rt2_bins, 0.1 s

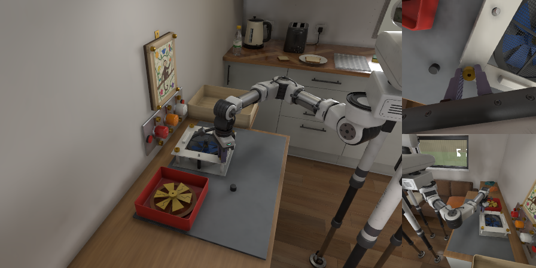R 698 96 102, 0 -1 -100, 63 -77 1, 22. Base. Camera 487 916 798, 29 -77 -57, -94 -34 0

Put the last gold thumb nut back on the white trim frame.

0 128 128 128 129 129 86 255 128 128 128
